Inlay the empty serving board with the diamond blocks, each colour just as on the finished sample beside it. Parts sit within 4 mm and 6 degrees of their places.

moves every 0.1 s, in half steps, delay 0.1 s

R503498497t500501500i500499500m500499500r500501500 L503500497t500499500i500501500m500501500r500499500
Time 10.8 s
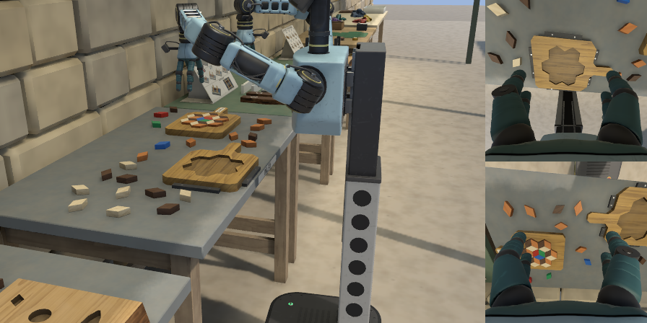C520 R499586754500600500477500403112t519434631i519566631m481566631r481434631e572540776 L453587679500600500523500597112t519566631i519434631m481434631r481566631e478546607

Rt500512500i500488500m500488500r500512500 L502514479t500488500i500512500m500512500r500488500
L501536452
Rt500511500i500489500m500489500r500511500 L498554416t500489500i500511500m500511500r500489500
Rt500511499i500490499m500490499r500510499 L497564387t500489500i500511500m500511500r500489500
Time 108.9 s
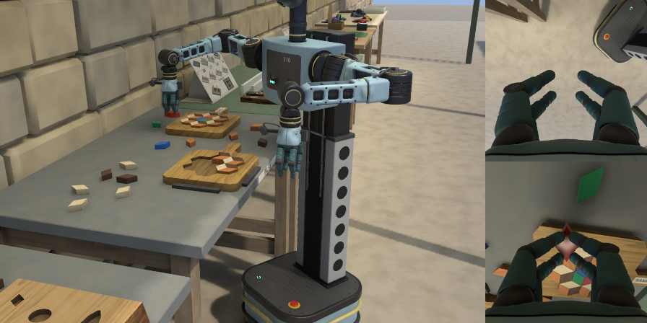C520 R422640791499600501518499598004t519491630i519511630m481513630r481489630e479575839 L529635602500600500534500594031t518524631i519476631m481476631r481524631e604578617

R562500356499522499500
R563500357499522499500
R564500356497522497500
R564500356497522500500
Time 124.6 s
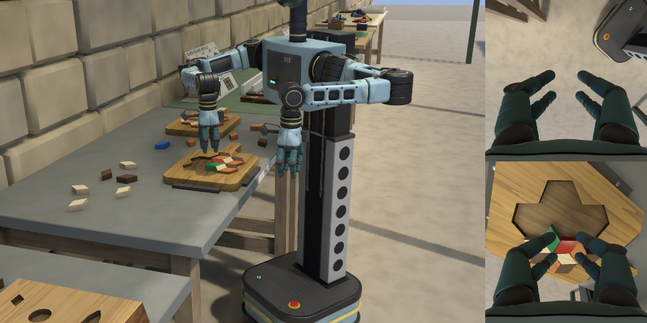C520 R463640678500600499474500596028t518478631i519522631m481522631r481478631e446592753 L529635602500600500534500594031t518524631i519476631m481476631r481524631e605578617

R415500614501480499500
R417500613500480500500
R417500613501482501500
R415500614503482500500
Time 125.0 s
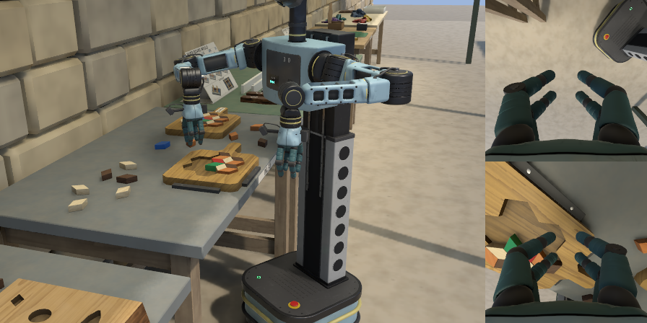C520 R448640697500600499462501593028t518478631i519522631m481522631r481478631e441591774 L529635602500600500534500594031t518524631i519476631m481476631r481524631e605578617

R414502612503480500500
R414502612501480499500
R415510611500480500500
R418518611501482501500
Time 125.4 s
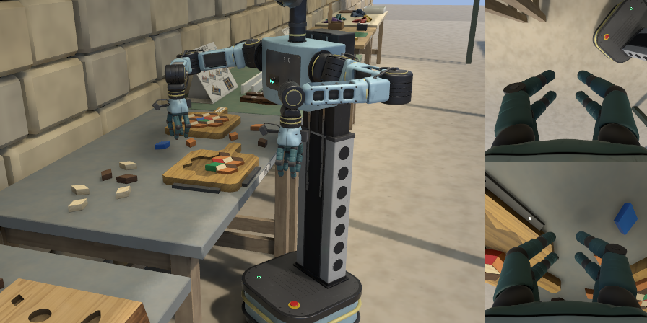C520 R433641717501600499451501587028t518478631i519522631m481522631r481478631e443589793 L529635602500600500534500594031t518524631i519476631m481476631r481524631e605578617

R421534608501482501500
R423544601501482501500
R439552581501484501500
R458552557501486501500
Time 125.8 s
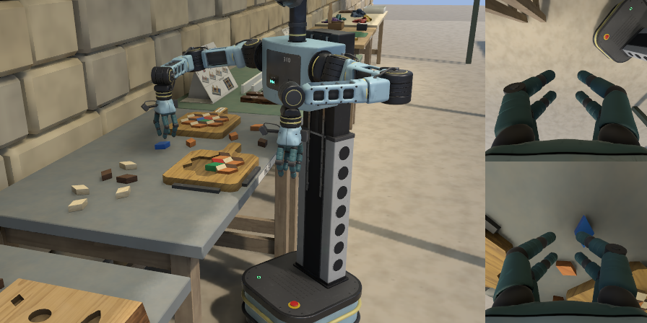C520 R420648734500600500442501582028t518478631i519522631m481522631r481478631e447589806 L529635602500600500534500594031t518524631i519476631m481476631r481524631e605578617

R478546532
R493536515
R500522506
hold
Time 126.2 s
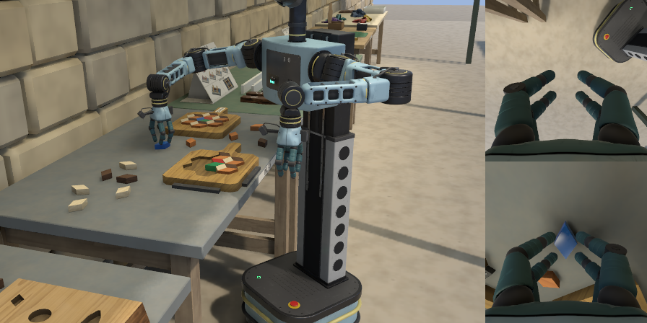C520 R417655738500600500439500579028t518478631i519522631m481522631r481478631e448590807 L529635602500600500534500594031t518524631i519476631m481476631r481524631e605578617

R501502501
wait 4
R503498500
R503498497
hold
R503500500
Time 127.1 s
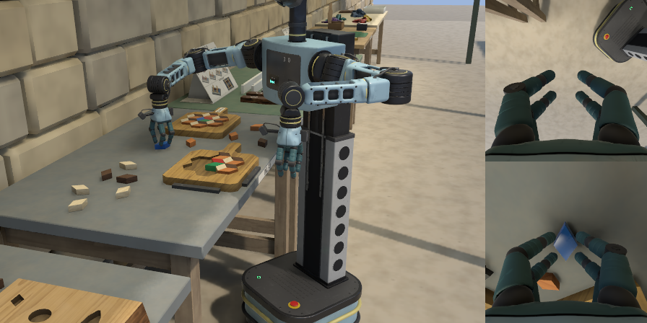C520 R417655738500600500439500580028t518478631i519522631m481522631r481478631e448591807 L529635602500600500534500594031t518524631i519476631m481476631r481524631e605578617

R501500501
hold
Rt500504500i500495500m500494500r500505500
R501500501500498500500
R500502503t500504500i500495500m500494500r500505500
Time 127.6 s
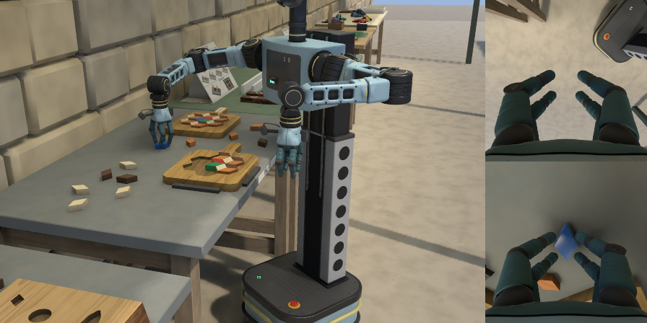C520 R417655738500600500439500579022t518480631i519519631m481518631r481481631e448591807 L529635602500600500534500594031t518524631i519476631m481476631r481524631e605578617

Rt500504500i500495500m500494500r500505500
Rt500504500i500495500m500494500r500505500
Rt500504500i500495500m500494500r500505500
Rt500504500i500499500m500499499r500500499
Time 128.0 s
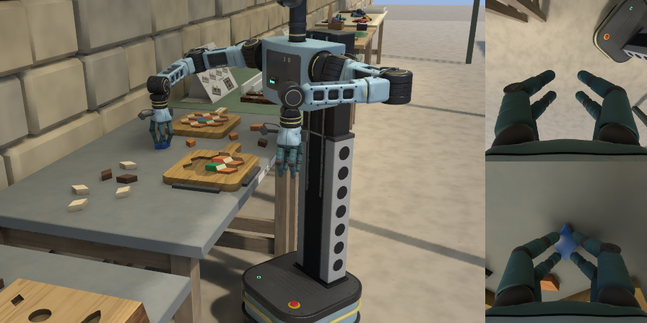C520 R417656738500600500439500579014t518484631i519514631m481514632r481484632e448591807 L529635602500600500534500594031t518524631i519476631m481476631r481524631e605578617

Rt500503498i500493497m500492496r500508497
Rt500504498i500491496m500490495r500510496
Rt500504498i500490496m500489496r500510497
R501500501t500504499
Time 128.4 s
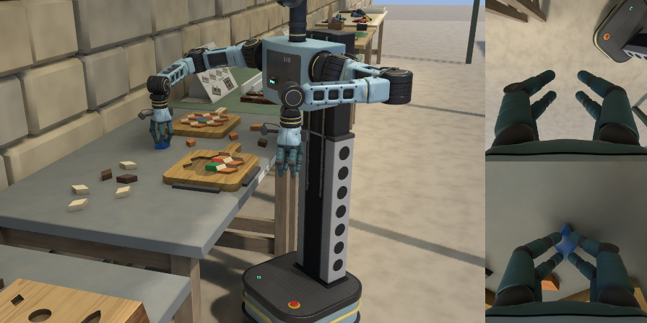C520 R417655738500600500439500579007t519487630i519511630m481510630r481488630e448591807 L529635602500600500534500594031t518524631i519476631m481476631r481524631e605578617

R501490501t500504499i500492497m500491497r500509497
R503476500499498499500t500505498m500490496r500510496
R509452492499496499500t500506498i500490496m500489495r500511495
R517436481500492500500t500507498i500489496m500488495r500513495
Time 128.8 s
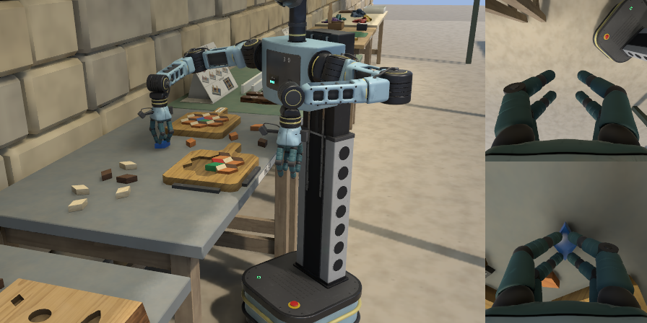C520 R417652737501600500438500578007t519487630i519510630m481509630r481488630e448590807 L529635602500600500534500594031t518524631i519476631m481476631r481524631e605578617

R536432457500484500500
R554438432500476500500i500488495m500487494r500514494e478488454
R572458407500472500500t499508496i500486493m500485493r500516493e473494434
R582478392500470500500t499509496i500484492m500483492r500517492
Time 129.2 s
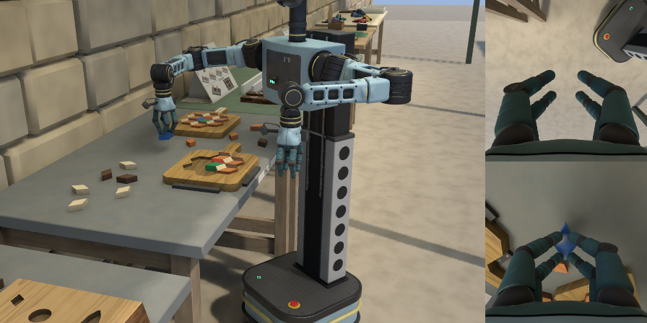C520 R425641727500600500429500570006t519488630i519510630m481509630r481488631e445588801 L529635602500600500534500594031t518524631i519476631m481476631r481524631e605578617

R589492385500472500500t499510495m500482491r500518491
R591496381500472500500i500483492
R592498382497472500500
R592498382497470500500
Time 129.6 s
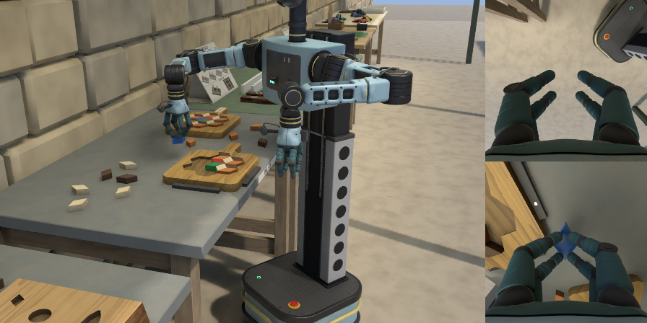C520 R440640706500600501418500557006t519488630i519510630m481509630r481488631e441590782 L529635602500600500534500594031t518524631i519476631m481476631r481524631e605578617

R592500382497470500500
R591500383499470499500
R586504390499472499500
R579510400499474499500
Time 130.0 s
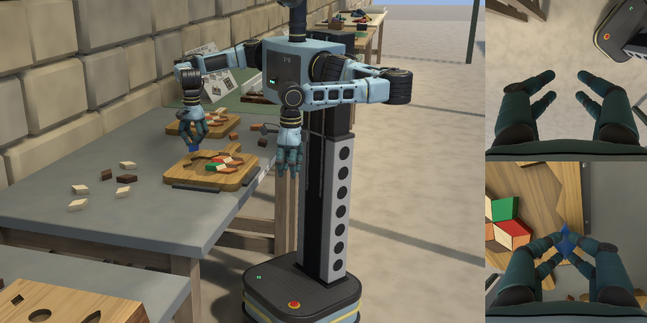C520 R456641685500600501409500541006t519488630i519510630m481509630r481488631e443591760 L529635602500600500534500594031t518524631i519476631m481476631r481524631e605578617

R563514421497478500500
R545516443497482500500
R523512469
hold
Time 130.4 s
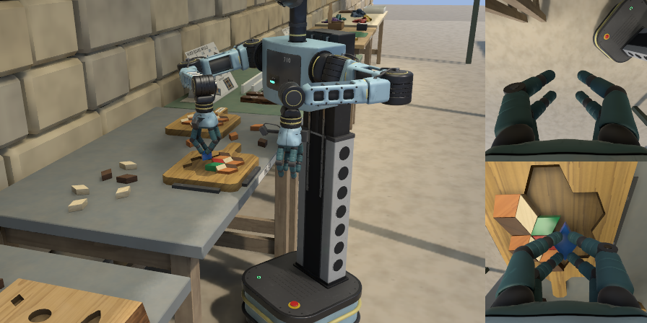C520 R465643673500600500405500531006t519488630i519510630m481509630r481488631e448592748 L529635602500600500534500594031t518524631i519476631m481476631r481524631e605578617

Rt499508497i500486493m500485493r500515493
Rt499506498i500489495m500488495r500513495
hold
hold
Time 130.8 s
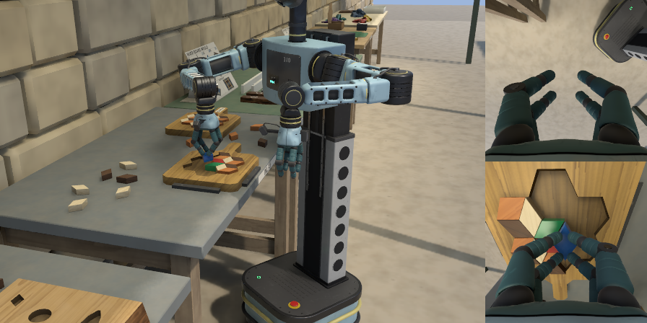C520 R465644673501600500405501530006t519487630i519510630m481509631r481488631e448592748 L529635602500600500534500594031t518524631i519476631m481476631r481524631e605578617

Rm500488494
hold
R500498506
hold
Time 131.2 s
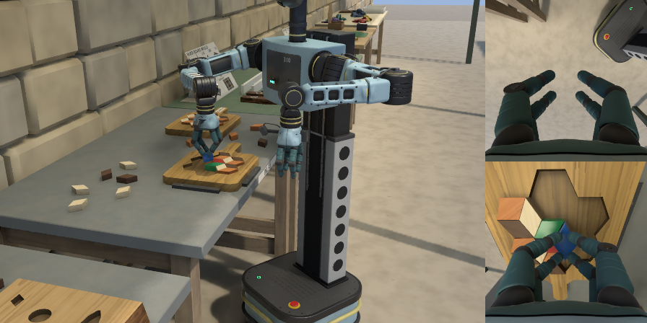C520 R465644673501600500405501530006t519487630i519510630m481509631r481488631e448592748 L529635602500600500534500594031t518524631i519476631m481476631r481524631e605578617

hold
hold
R500502503
R498504504500498500500
R500512506
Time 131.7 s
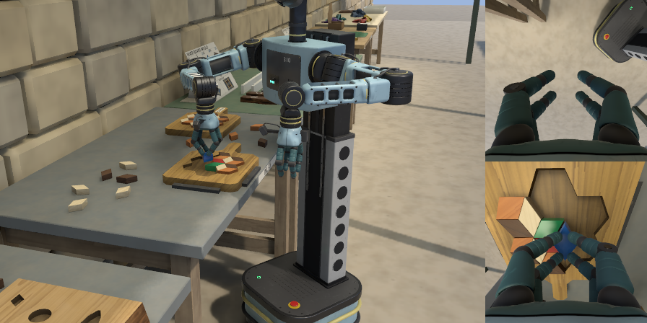C520 R465644673501600500405501530006t519487630i519510630m481509631r481488631e448592748 L529635602500600500534500594031t518524631i519476631m481476631r481524631e605578617

R501518504
R501524504
R501524501
R504520502
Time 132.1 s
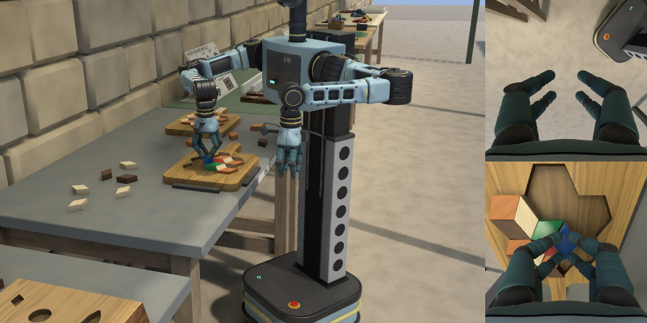C520 R465648673501600500404501529006t519487630i519510630m481509631r481488631e448594748 L529635602500600500534500594031t518524631i519476631m481476631r481524631e605578617

R508514500
hold
hold
Rt500506498i500488495m500487494r500514494
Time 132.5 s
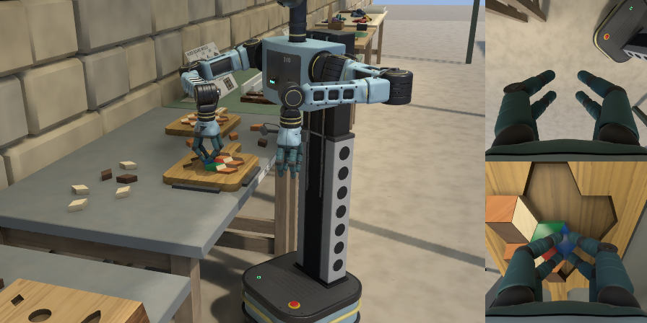C520 R466650673500600500404500530001t518492628i519510630m481508630r481488631e449594748 L529635602500600500534500594031t518524631i519476631m481476631r481524631e605578617

Rt500503499i500486494m500486494r500516493
Rt500504498i500484492m500484492r500518491
hold
hold
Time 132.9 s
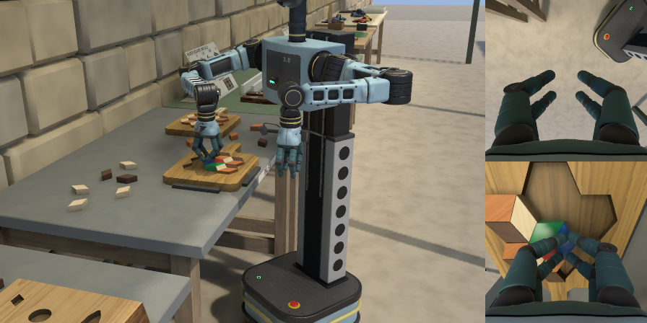C520 R466650673500600500405500530000t518496627i519510630m481507630r481488631e449594748 L529635602500600500534500594031t518524631i519476631m481476631r481524631e605578617

R501498501500500500500
hold
Rr500519491
hold
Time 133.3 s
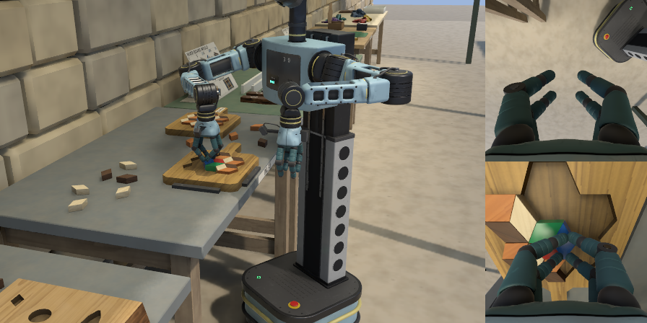C520 R466650673500600500405500530000t518496627i519509630m481506630r481487631e449594748 L529635602500600500534500594031t518524631i519476631m481476631r481524631e605578617

hold
Rt501500500i500486493m500487493r500517492
Rt500494503i500496498m500496498r500507497
Rt500492503i500499499m500499499r500504498
Rt500496501i500494497m500494497r500509496
Rt500504498i500486494m500487494r500516493
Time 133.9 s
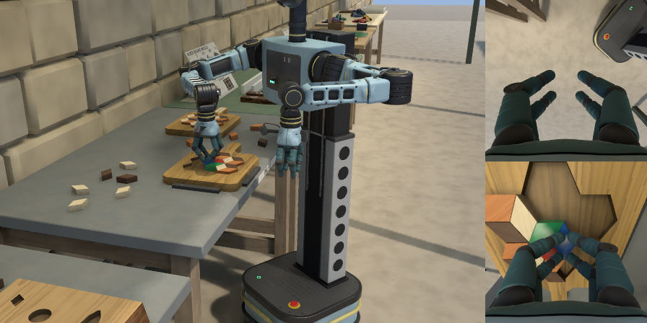C520 R466650673500600500405500530004t519490629i519510630m481507630r481488631e449594748 L529635602500600500534500594031t518524631i519476631m481476631r481524631e605578617

Rt500508497i500483492m500484492r500518491
hold
Rt500503499r500519491
Ri500485492
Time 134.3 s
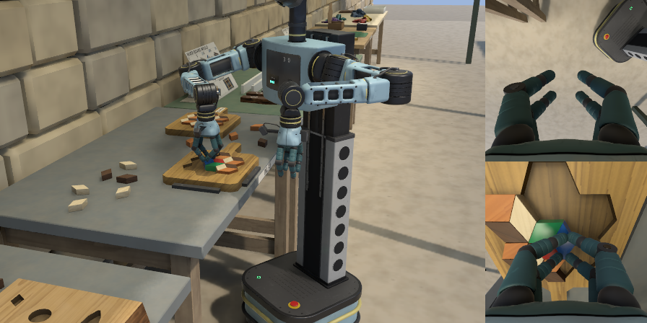C520 R466650673500600500405500530000t519496627i519509630m481506629r481487631e449594748 L529635602500600500534500594031t518524631i519476631m481476631r481524631e605578617

Rt500495502i500494498m500495498r500510496
Rt500492503i500499500m500499500r500505498
Rm500499500
Rt500501500i500491496m500492496r500511495
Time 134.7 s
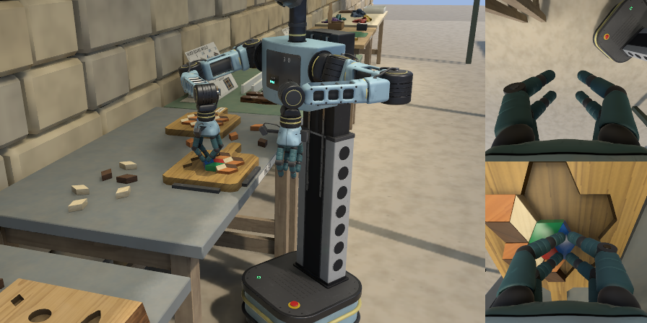C520 R466650673500600500405500530005t519489629i519510630m481507630r481488631e449594748 L529635602500600500534500594031t518524631i519476631m481476631r481524631e605578617

Rt500508497i500484492m500485492r500517492
Rt500508496i500484492m500484492r500514493
Rm500486492
Rt500499500i500491496m500491495r500506497
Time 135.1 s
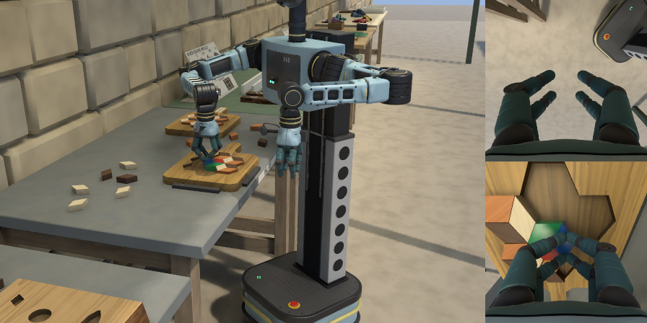C520 R465650673500600500405500530000t519494627i519507629m481506629r481494628e449594748 L529635602500600500534500594031t518524631i519476631m481476631r481524631e605578617

Rt500493503i500501500m500501500r500496501
Rm500502500
Rt500498501i500497499m500497499r500500499
Rt500506498i500489495m500489495r500509496
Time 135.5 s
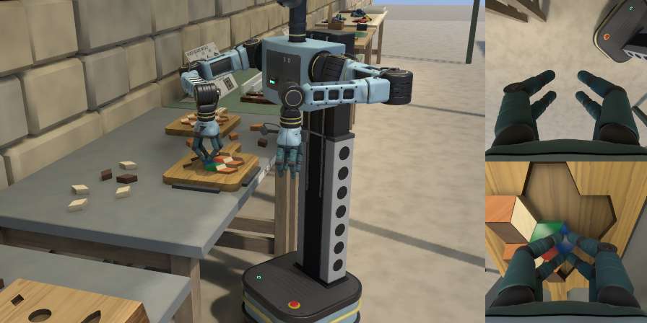C520 R466650673500600500405500530005t519489630i519510630m481508630r481492629e449594748 L529635602500600500534500594031t518524631i519476631m481476631r481524631e605578617

Rt500509496i500484492m500484492r500513494
R503500503m500485492
hold
Rt500496501i500496498m500497498r500501500
Rt500493503i500501500m500502500r500495502
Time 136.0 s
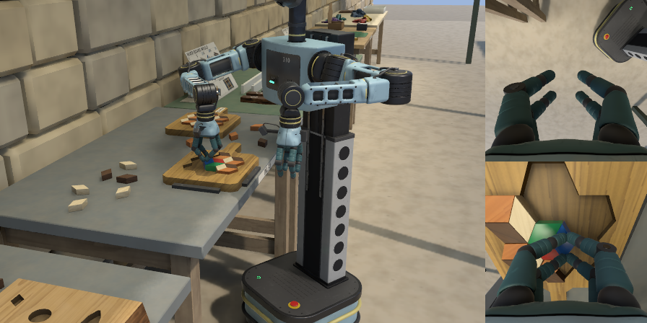C520 R465650673500600500405500530000t519495627i519507629m481506629r481494627e449594748 L529635602500600500534500594031t518524631i519476631m481476631r481524631e605578617

hold
Rt500501500i500492497m500494497r500503498
Rt500508497i500485493m500486493r500512494
Rt500509496i500484492m500485492r500513493
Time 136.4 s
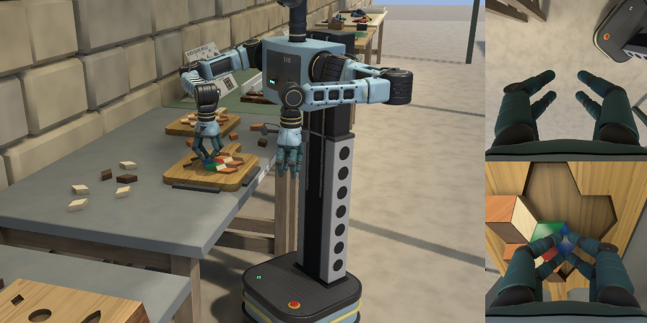C520 R466650673500600500405500530003t519490629i519509630m481508629r481493628e449594748 L529635602500600500534500594031t518524631i519476631m481476631r481524631e605578617

Rt500505497m500486493r500510495
Rt500499500i500491496m500492496r500505498
Rt500493503i500501500m500502501r500495502
hold
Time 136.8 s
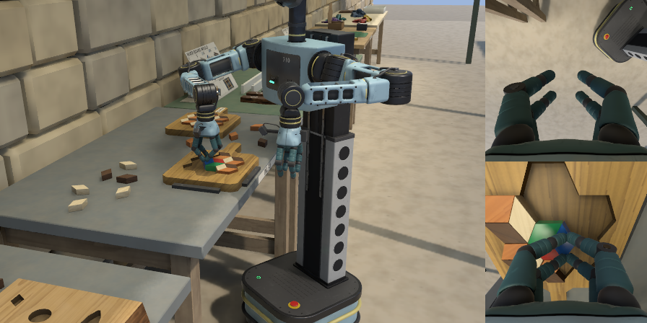C520 R465650673500600500405500530000t519493627i519507629m481506629r481494627e449594748 L529635602500600500534500594031t518524631i519476631m481476631r481524631e605578617

Rt500498501i500497499m500498499r500499500
Rt500505498i500488495m500489495r500508496
Rt500509496i500484492m500485492r500513494
hold
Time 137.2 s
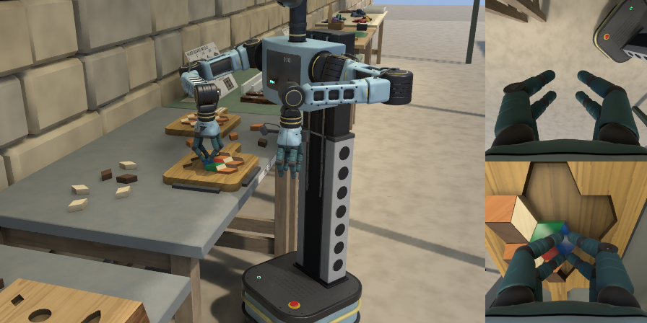C520 R465650673500600500405500530000t519492628i519508629m481507629r481494627e449594748 L529635602500600500534500594031t518524631i519476631m481476631r481524631e605578617

Rt500504498i500486493m500487493
Rt500496502i500496499m500497499r500500501
Rt500493503i500501501m500502501r500495503
Rr500495502
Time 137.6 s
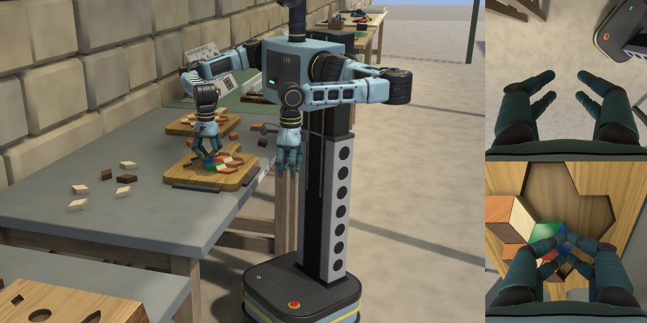C520 R465650673500600500405500530000t519493628i519508629m481507629r481494628e449594748 L529635602500600500534500594031t518524631i519476631m481476631r481524631e605578617

Rt500501499i500492496m500494497r500503498
Rt500508496i500485492m500486492r500512493
Rt500509496i500484492m500485492r500513493
Rt500505498r500510495
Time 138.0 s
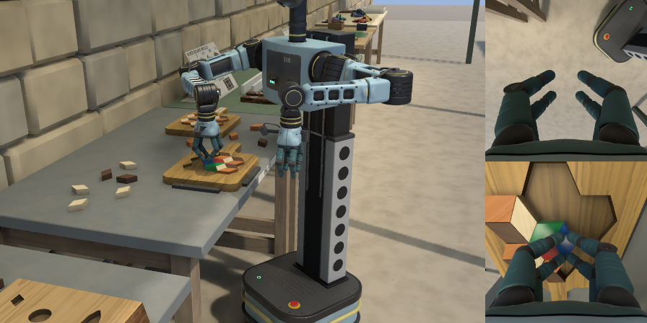C520 R465650673500600500405500530000t519494627i519508629m481506628r481494627e449594748 L529635602500600500534500594031t518524631i519476631m481476631r481524631e605578617

Rt500500501i500491496m500492496r500504498
Rt500493503i500501500m500502501r500495502
hold
Rt500494502i500502500m500503501r500494502
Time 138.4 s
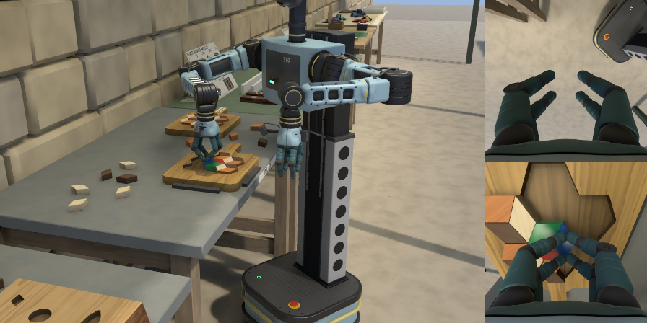C520 R466650673500600500405500530001t519491629i519509629m481507629r481492628e449594748 L529635602500600500534500594031t518524631i519476631m481476631r481524631e605578617

R503500503t500493501i500506501m500508501r500491502
Rt500490501i500511501m500514502r500487502
Rt500490501i500512502m500515502r500487502
R500494503i500509501m500510501r500491501
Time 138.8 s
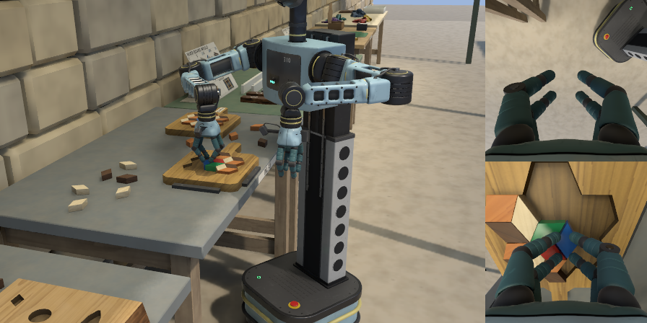C520 R466650673500600500404500530019t519481631i519516631m481517631r481482630e449595748 L529635602500600500534500594031t518524631i519476631m481476631r481524631e605578617

R500482503
R497462508r500499500
R492442518
R479430545
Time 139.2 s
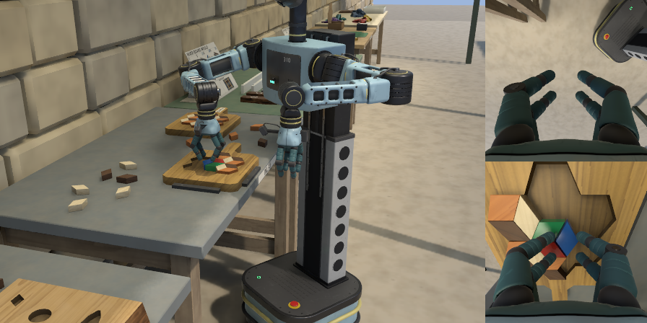C520 R466646674500600500405500530030t519477631i519523631m481524631r481476631e448592749 L529635602500600500534500594031t518524631i519476631m481476631r481524631e605578617

R460430582
R443446615
R433470636
R431488643
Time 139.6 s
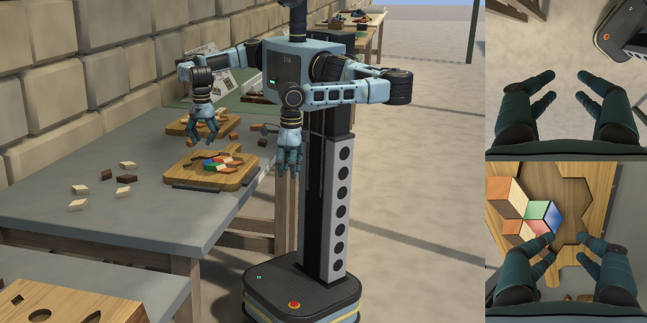C520 R459635688500600499404500530030t519477631i519523631m481524631r481476631e442588766 L529635602500600500534500594031t518524631i519476631m481476631r481524631e605578617

R430498644
R430500644
R430500644
R430500647
